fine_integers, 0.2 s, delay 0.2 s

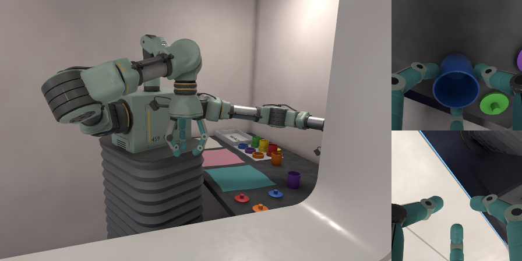R 382 -131 1170, 0 0 -100, 0 100 0, 39, tips 0 -28 146, 24 14 146, -24 14 146. L 560 506 930, -1 0 -100, -58 81 1, 51, tips 0 33 147, 29 -17 147, -30 -17 146. Base. Camera 919 -583 1396, -72 65 -24, 67 74 1
38198,-13088,117026,-30,-31386,6,3949,0,-2787,14640,2390,1395,14609,-2392,1394,14609,55956,50578,93044,9570,-29881,-77,5116,0,3279,14697,2872,-1703,14716,-2993,-1726,14649,0,0,0

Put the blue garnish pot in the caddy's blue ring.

38209,-13090,117017,-30,-31382,20,3950,0,-2804,14643,2427,1404,14619,-2428,1403,14619,55962,50587,93049,9573,-29880,-78,3315,0,2370,14420,1872,-1099,14343,-2156,-1223,14381,0,0,1
